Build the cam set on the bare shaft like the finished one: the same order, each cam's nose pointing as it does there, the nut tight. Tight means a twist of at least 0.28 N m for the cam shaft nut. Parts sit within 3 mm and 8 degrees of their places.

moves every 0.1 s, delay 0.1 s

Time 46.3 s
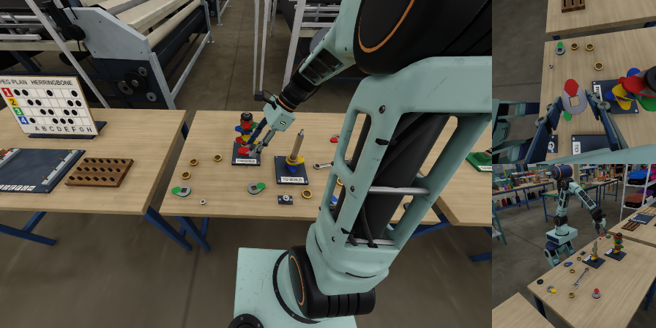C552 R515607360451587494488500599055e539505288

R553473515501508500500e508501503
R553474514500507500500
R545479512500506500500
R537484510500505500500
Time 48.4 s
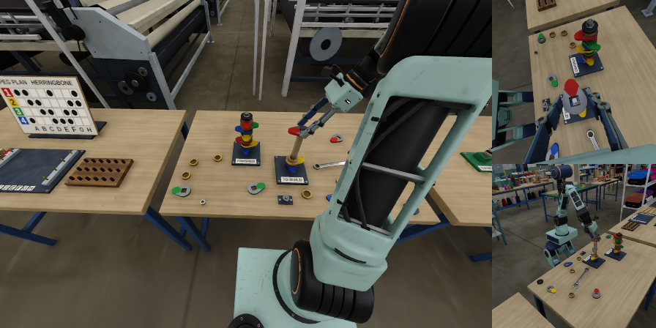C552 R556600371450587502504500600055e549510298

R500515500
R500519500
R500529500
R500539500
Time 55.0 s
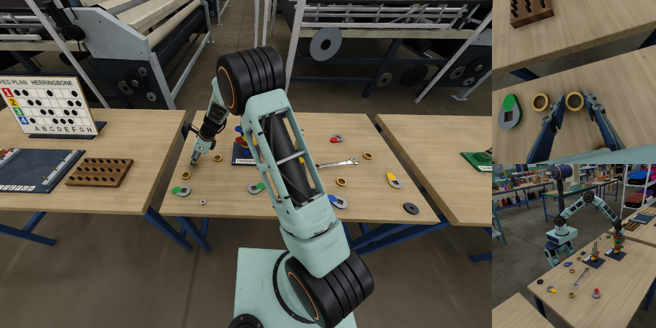C552 R440654378450587502504500600041e504534319

R506487500
R517480498
R529475496
R541472494e521476484
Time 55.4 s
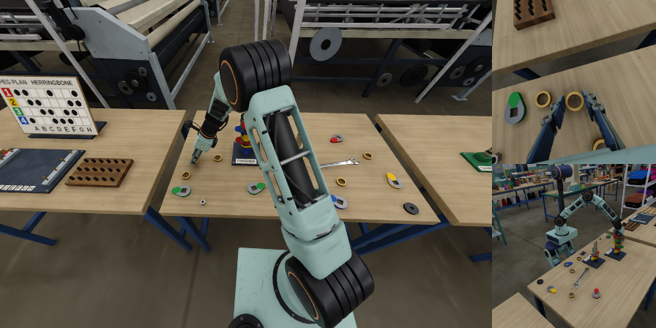C552 R443649378450587502504500600041e507530317

R548471493
R551471492
R553471491
R554471489
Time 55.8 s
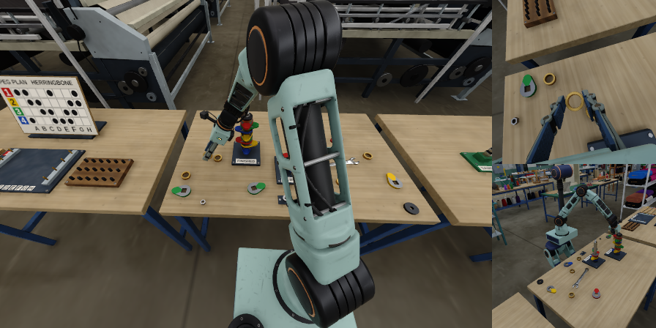C552 R463636375450586503505500600041e518519309

R552471488
R553470489
R552469489
R552470492
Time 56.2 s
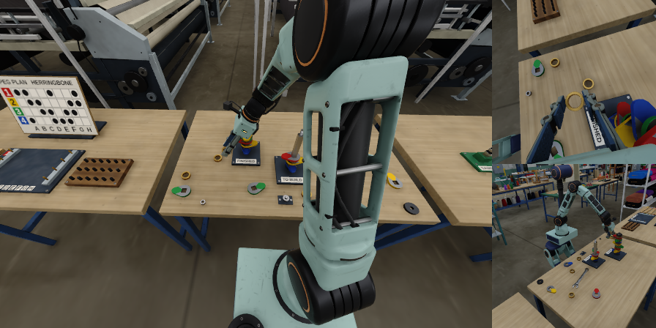C552 R489622370450586503505499600041e531508296

R553469495
R553470499e511495488
R554472502e509497493
R554474503
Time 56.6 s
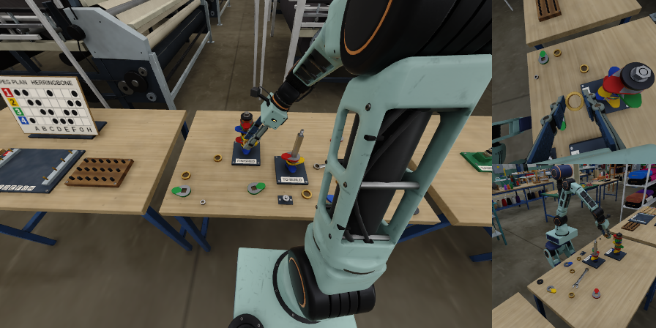C552 R511609368450586502504500600041e537505290

R555474504
R555475504
R553476505
R546480504
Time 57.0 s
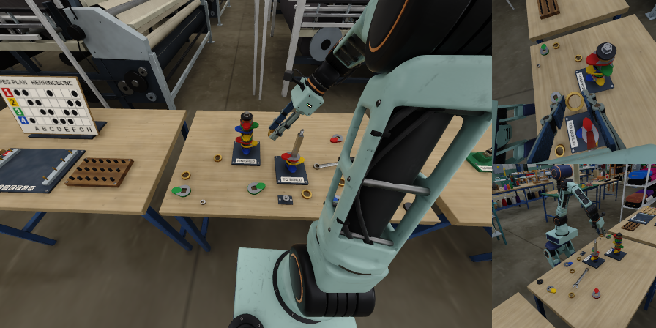C552 R535597370450587502504500600041e543506291

R536485503
R524490502
R515494501
R508497501
